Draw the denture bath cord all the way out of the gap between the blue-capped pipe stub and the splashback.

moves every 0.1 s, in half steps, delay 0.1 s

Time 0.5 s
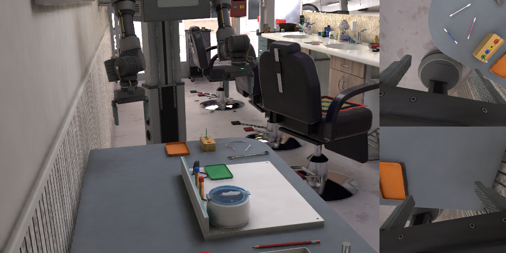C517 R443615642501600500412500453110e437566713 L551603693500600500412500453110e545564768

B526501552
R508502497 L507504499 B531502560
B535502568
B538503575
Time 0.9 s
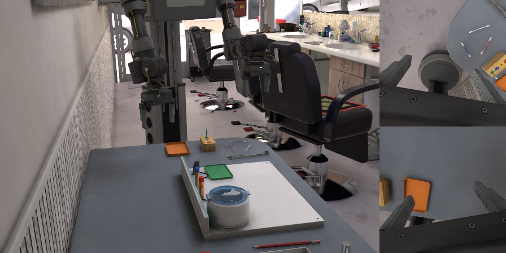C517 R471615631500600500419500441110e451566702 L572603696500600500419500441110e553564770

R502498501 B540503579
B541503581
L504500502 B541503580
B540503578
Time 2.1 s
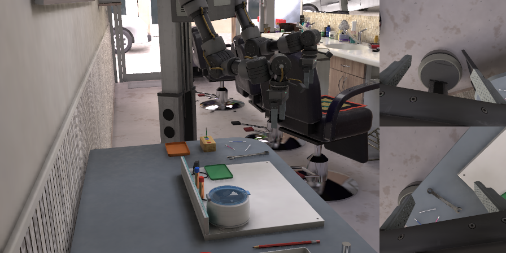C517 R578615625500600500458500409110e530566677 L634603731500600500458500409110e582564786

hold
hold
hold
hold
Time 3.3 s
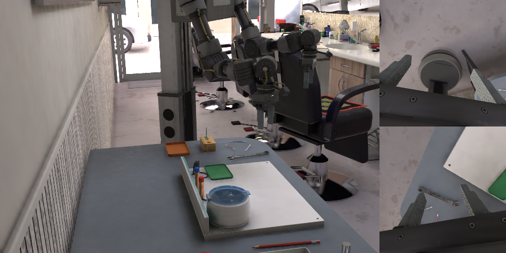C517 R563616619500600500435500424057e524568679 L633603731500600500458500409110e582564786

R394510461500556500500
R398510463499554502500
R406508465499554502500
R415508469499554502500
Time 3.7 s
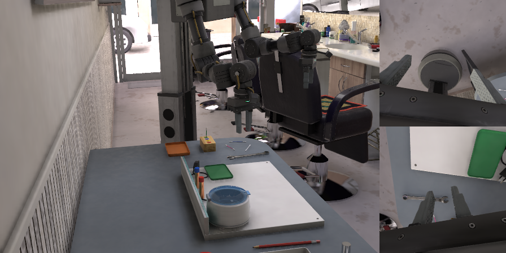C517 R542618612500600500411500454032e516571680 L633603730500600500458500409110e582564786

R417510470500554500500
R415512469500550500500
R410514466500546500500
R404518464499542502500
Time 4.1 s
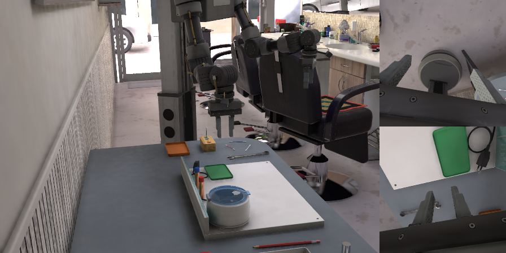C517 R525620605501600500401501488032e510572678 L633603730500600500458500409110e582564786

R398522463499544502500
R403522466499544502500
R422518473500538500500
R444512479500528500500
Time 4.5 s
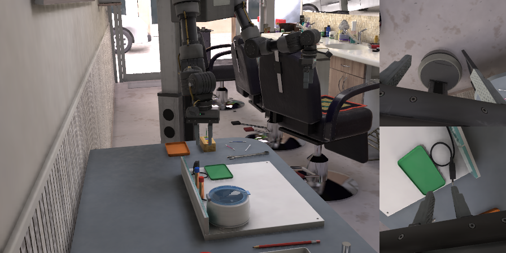C517 R504625597500600500402500521032e499572673 L633603730500600500458500409110e582564786

R471506490500514500500
R488502496499506502500
hold
hold
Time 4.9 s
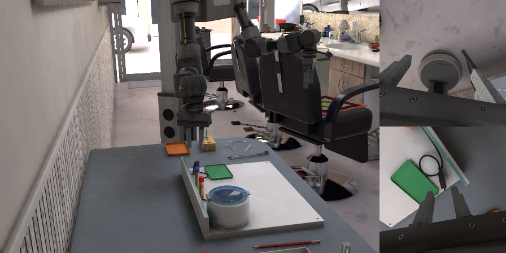C517 R500626596500600500404500528032e498571672 L633603730500600500458500409110e582564786

R500514500
R500532500
R499546502
R502550501
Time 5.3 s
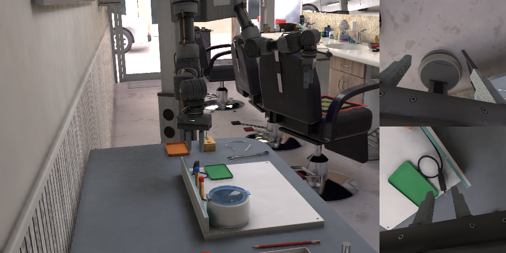C517 R500630596500600500404500528032e496571672 L633603730500600500458500409110e582564786

R502552501
R502552501e474496489
R499546502
R499538502
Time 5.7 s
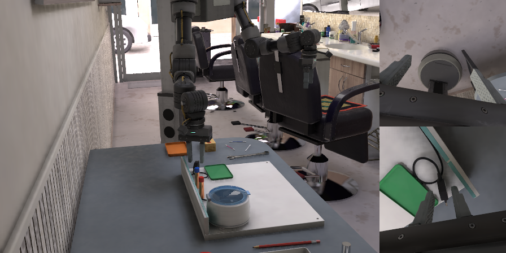C517 R501641596500600500404500528032e492571670 L633603730500600500458500409110e582564786

R500522500
hold
hold
hold
hold
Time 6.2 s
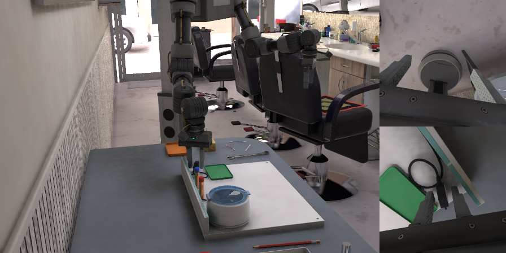C517 R501645596500600500404500528032e489570669 L633603730500600500458500409110e582564786

R500500500499500502468
hold
hold
hold
hold
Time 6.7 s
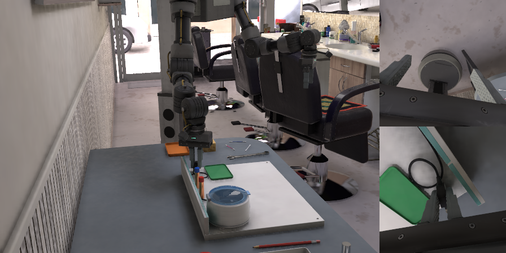C517 R501645596499600500404499528013e489570669 L633603730500600500458500409110e582564786

hold
R499496502
R500478500
R500456500
R501432498498502499500
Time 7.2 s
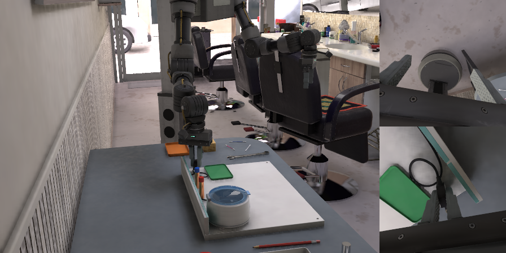C517 R500642596499600500404499528013e489571670 L633603730500600500458500409110e582564786

R501418498
R502410492497502501500
R502410483492504503500
R503408472486506506500
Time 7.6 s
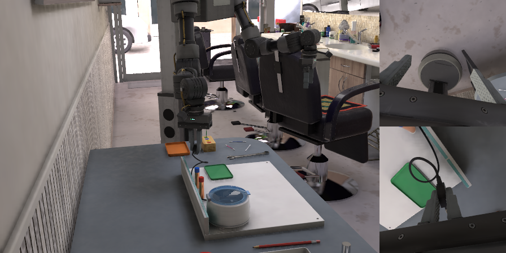C517 R501626595499600498404500529013e496571672 L633603730500600500458500409110e582564786

R502400461479508510500
R502394454477508511500
R502394454476508508500
R507396454474508507500e497490470
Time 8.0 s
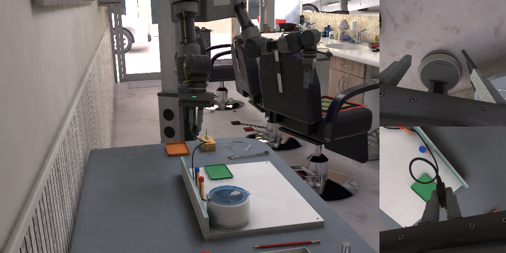C517 R501606587493598484406499534013e497571670 L633603730500600500458500409110e582564786

R509394451473510509500e490486462
R514398449475510510500e485480450
R519402444479510510500
R527408437483510507500
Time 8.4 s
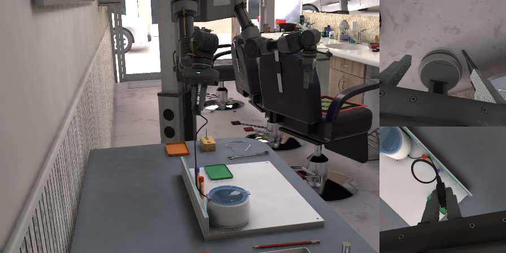C517 R503585578485593468409500540013e496568663 L633603730500600500458500409110e582564786

R535416433486510506500
R541420431486512506500
R541428435486512506500
R533442447489508504500
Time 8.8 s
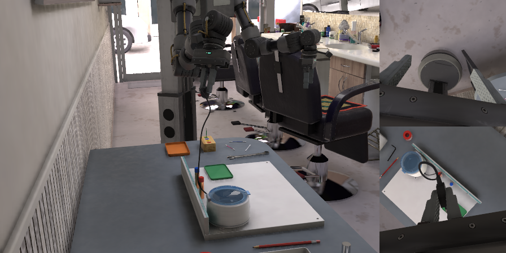C517 R511567563476588459413499549013e494557643 L633603730500600500458500409110e582564786

R523458462492506503500
R512478481
R504490493
hold
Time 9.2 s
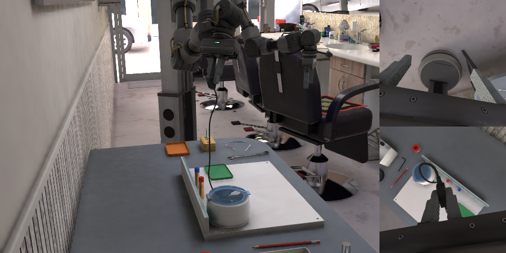C517 R514561558474586457414500551013e494553637 L633603730500600500458500409110e582564786

hold
hold
hold
hold
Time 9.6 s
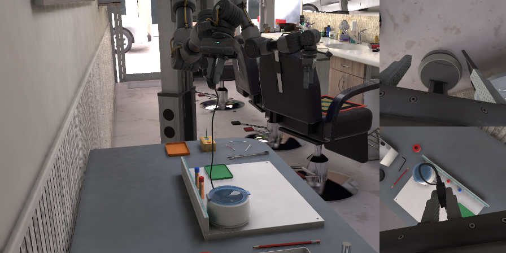C517 R514561558474586457414500551013e495553637 L633603730500600500458500409110e582564786

hold
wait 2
R515512510503504499500
R534524521504506496500
R556542536508512493500
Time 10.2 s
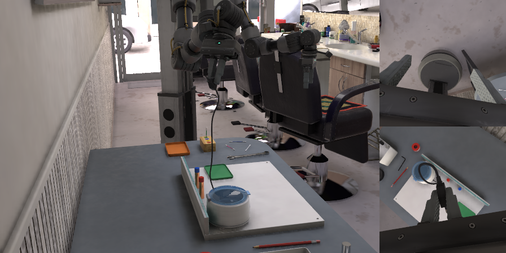C517 R516563559474587458415500552013e495553638 L633603730500600500458500409110e582564786

R569554545511514492500
R574566550512516493500
R572572549512516490500
R565580545512516488500
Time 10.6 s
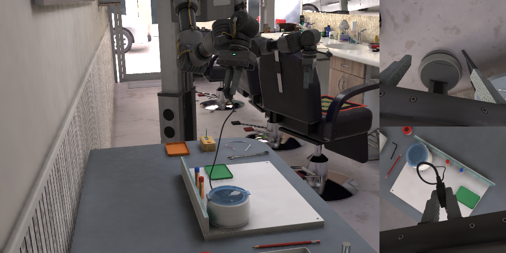C517 R531576568475591468421500562013e502556642 L633603730500600500458500409110e582564786

R560590541513514487500
R550596534516514486500
R543602530518512482500
R538604528516512481500
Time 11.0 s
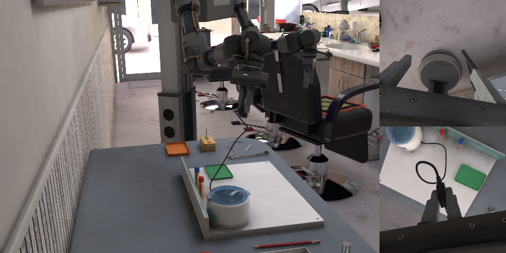C517 R540592575480596479427500569013e506558646 L633603730500600500458500409110e582564786

R535606524515512483500
R533606523514510485500
R531604522515510483500
R530596521513510482500
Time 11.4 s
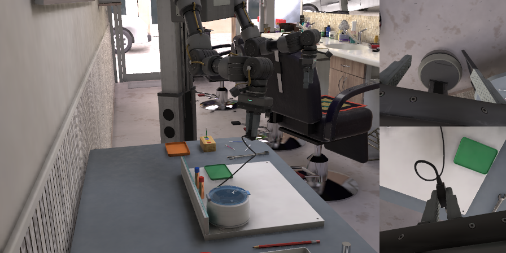C517 R548616580492599492433500574013e512560650 L633603730500600500458500409110e582564786

R525584517512510484500e521492495
R521564512508506488500
R512550508505504494500
R506544505502502496500
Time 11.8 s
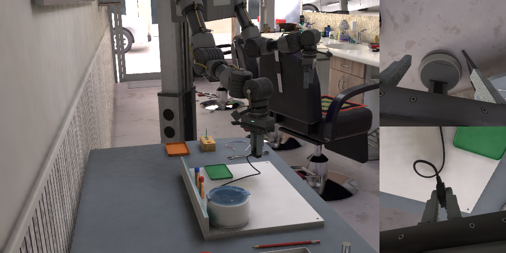C517 R552630583499600500437500578013e516558649 L633603730500600500458500409110e582564786

R504544504
R504544502
R503544499
R499540497
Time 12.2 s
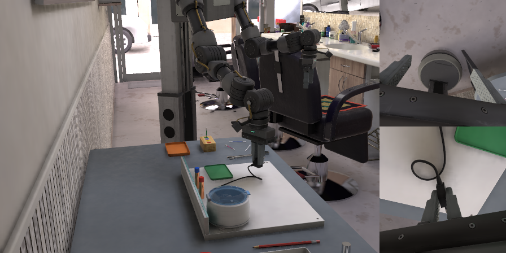C517 R553638584500600500438500578013e517557647 L633603730500600500458500409110e582564786

R499538502
R500522500
hold
hold
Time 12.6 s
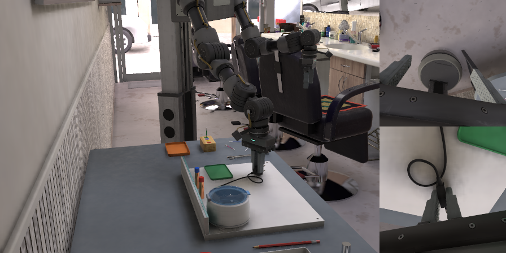C517 R553645583500600500438500578013e519553643 L633603730500600500458500409110e582564786

hold
R499500502
R499500502500500500540
R500500500500500500540
R500500500500500500540
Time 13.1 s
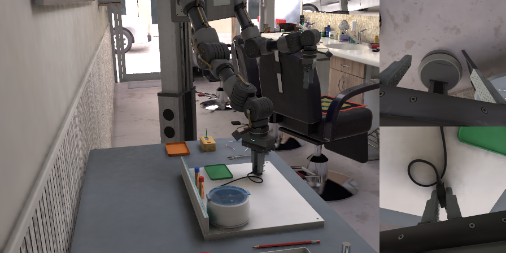C517 R553645584500600500438500578015e519553643 L633603730500600500458500409110e582564786

R500498500500500500530
hold
hold
R500492500
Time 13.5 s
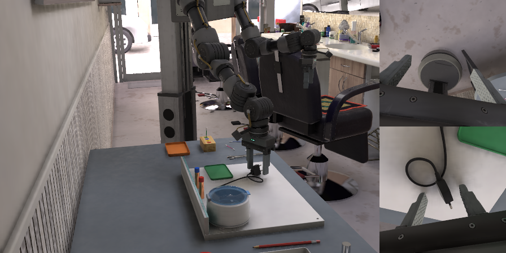C517 R553645584500600500438500578059e519553643 L633603730500600500458500409110e582564786

R500476500
R498452504
R496430507
R494414517
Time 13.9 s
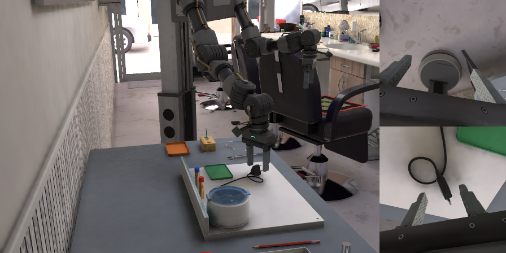C517 R553638584500600500438500578059e516558649 L633603730500600500458500409110e582564786

R490410529
R487416540502500501500
R484422546
R483436543
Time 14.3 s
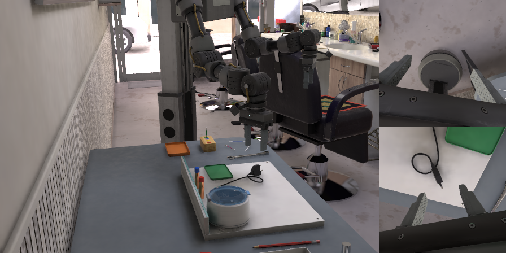C517 R551621590500600499438501578059e514564659 L633603730500600500458500409110e582564786

R488452534
R492472521
R497486510
hold
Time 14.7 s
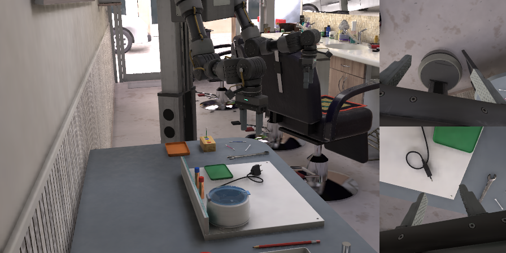C517 R548612595500600500438500578059e515566664 L633603731500600500458500409110e582564786

R500500500
hold
hold
hold
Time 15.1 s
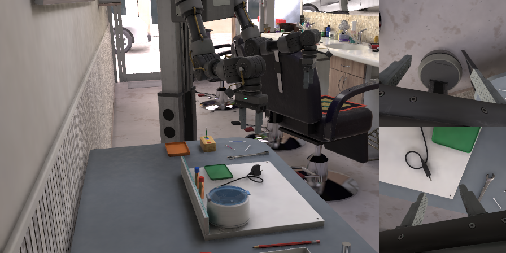C517 R548612596500600500438500578059e515566664 L633603730500600500458500409110e582564786

hold
hold
hold
hold
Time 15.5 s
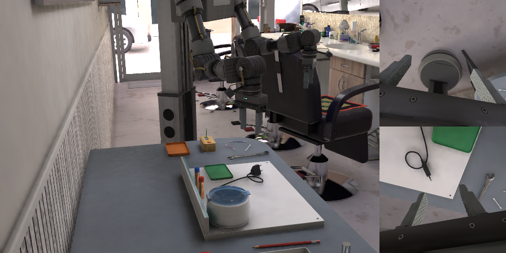C517 R548612596500600500438500578059e515566664 L633603730500600500458500409110e582564786

hold
hold
hold
hold
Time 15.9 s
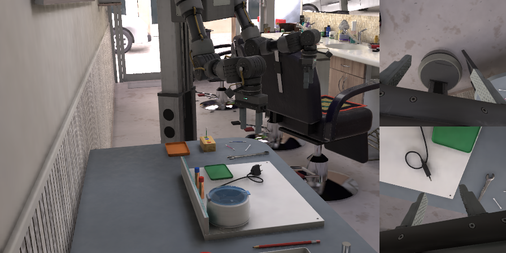C517 R548612596500600500438500578059e515566664 L633603730500600500458500409110e582564786

done
